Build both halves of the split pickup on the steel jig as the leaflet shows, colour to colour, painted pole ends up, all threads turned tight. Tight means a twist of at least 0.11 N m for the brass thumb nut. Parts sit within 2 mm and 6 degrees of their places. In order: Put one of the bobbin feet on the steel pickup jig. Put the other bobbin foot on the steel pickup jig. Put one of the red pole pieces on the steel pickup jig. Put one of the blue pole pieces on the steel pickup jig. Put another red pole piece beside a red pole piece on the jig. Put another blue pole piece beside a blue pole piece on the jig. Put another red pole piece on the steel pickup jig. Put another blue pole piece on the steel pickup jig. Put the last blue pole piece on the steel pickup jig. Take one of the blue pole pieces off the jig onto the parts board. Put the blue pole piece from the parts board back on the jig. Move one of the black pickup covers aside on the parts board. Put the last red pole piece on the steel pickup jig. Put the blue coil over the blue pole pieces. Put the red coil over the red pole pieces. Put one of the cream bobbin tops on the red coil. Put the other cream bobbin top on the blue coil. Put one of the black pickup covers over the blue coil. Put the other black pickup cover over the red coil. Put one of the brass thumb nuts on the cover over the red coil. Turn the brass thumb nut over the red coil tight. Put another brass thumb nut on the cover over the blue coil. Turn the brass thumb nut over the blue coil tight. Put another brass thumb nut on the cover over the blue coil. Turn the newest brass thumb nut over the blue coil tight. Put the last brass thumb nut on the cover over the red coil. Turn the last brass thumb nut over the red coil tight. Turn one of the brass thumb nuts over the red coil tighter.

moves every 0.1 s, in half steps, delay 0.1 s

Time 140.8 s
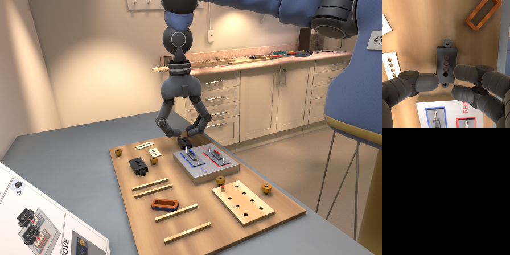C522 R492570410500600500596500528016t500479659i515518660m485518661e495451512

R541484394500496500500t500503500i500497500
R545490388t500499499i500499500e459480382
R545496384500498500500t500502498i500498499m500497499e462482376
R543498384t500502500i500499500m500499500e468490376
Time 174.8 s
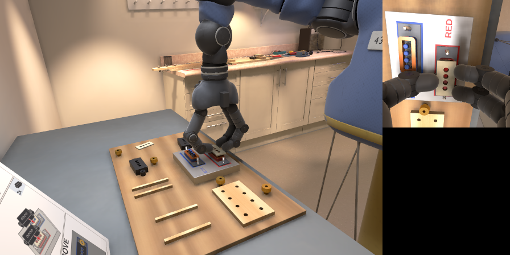C522 R512571384500600500591500542017t500479659i515519660m485519660e483444479

R504502498
R502504498
R502504498
R502502500
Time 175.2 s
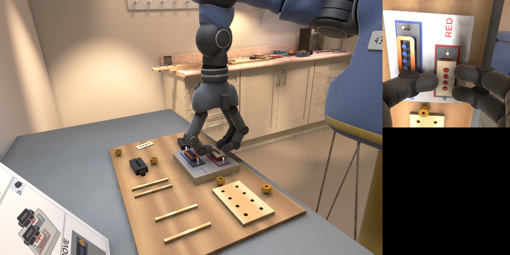C522 R512572384500600500591500542017t500479659i515519660m485519660e483444478

R502502500
hold
R502498498
hold
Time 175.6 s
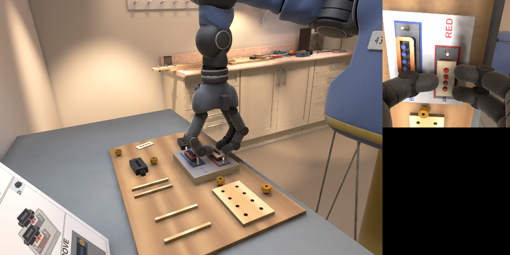C522 R512572384500600500591500542017t500479659i515519660m485519660e483445478

hold
Rt500506497i500496499m500496499
hold
hold
hold
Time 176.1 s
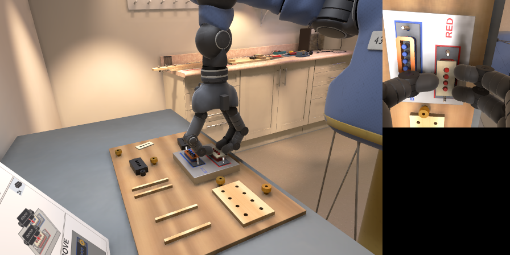C522 R512572384500600500591500542017t500479659i515519660m485519660e483445478

Rt500505497i500497499m500497499
R504498500t500502499i500499500m500499500
Rt500499500i500501500m500501500
Rt500498500i500502500m500502500
Rt500497500i500503500m500503500
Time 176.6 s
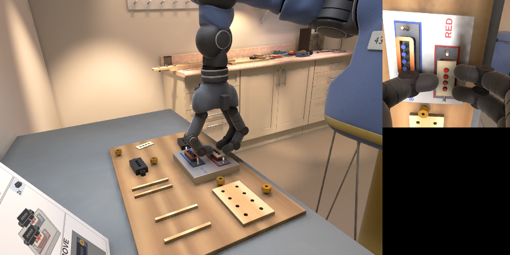C522 R512572384500600500591500542018t500479659i515519660m485519660e483445478

R502498498i500503500m500503500
hold
hold
hold
R502494498
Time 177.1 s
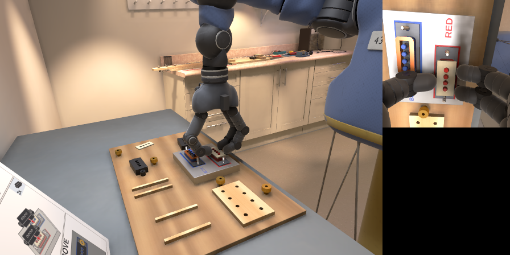C522 R512572384500600500591500542024t500476659i515522660m485522660e483445478

R502490498
R504484500
R502480500i500501500m500501500
R492480506500508500500
